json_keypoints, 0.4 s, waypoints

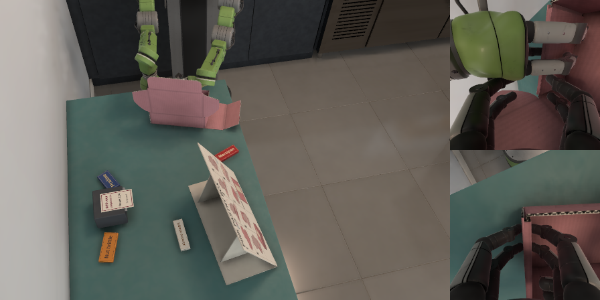R 521 -104 33, 0 4 -100, 2 100 4, 8, tips 18 -10 145, 18 13 144, -18 14 145, -18 -10 144. L 587 -92 116, 13 -87 -47, 1 47 -88, 49, tips 18 43 148, 18 -22 147, -18 -22 147, -18 49 147. Base. Camera 1804 252 1428, -60 -1 -80, -8 100 4
{"right": {"points": [521.3, -108.4, 153.2, 521.0, -117.6, 32.7, 521.7, -90.0, 33.8], "thumb": [18.1, -10.3, 144.6], "index": [18.4, 13.3, 144.0], "middle": [-18.4, 13.8, 144.6], "ring": [-18.4, -9.6, 144.3]}, "left": {"points": [571.1, 12.7, 172.4, 587.3, -75.9, 85.9, 586.5, -108.4, 146.3], "thumb": [17.7, 42.7, 148.2], "index": [18.4, -21.9, 146.8], "middle": [-18.4, -22.2, 146.7], "ring": [-18.4, 49.2, 147.2]}, "base": [0.0, 0.0, 0.000]}

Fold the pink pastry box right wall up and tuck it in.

{"right": {"points": [522.7, -107.9, 171.3, 522.1, -127.5, 50.4, 523.3, -79.3, 52.3], "thumb": [18.1, -23.8, 145.7], "index": [18.4, 25.9, 145.0], "middle": [-18.4, 27.4, 145.7], "ring": [-18.4, -24.9, 145.3]}, "left": {"points": [568.2, 90.1, 198.9, 581.7, 10.1, 102.5, 581.1, -31.2, 167.3], "thumb": [18.6, 36.2, 147.1], "index": [18.4, -34.8, 146.7], "middle": [-18.4, -35.2, 146.7], "ring": [-18.4, 36.4, 146.6]}, "base": [0.7, -0.1, 0.000]}
